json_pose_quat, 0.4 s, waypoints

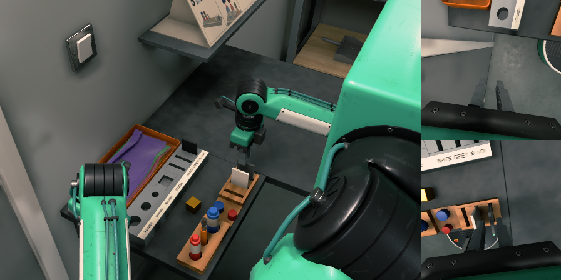R 396 -257 90, 0 0 -100, 1 -100 0, 21. L 534 177 175, 26 -1 -96, -96 1 -26, 20. Base. Camera 102 526 947, 33 -64 -69, -88 -47 2
{"right": {"position": [0.396, -0.257, 0.090], "rotation": [0.000, 1.000, 0.003, 0.001], "gripper": 0.021}, "left": {"position": [0.534, 0.177, 0.175], "rotation": [0.091, -0.695, 0.706, -0.097], "gripper": 0.020}, "base": [0.000, 0.000, 0.000]}

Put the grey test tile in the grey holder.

{"right": {"position": [0.391, -0.257, 0.052], "rotation": [0.001, 1.000, 0.003, -0.002]}, "left": {"position": [0.535, 0.177, 0.175]}}
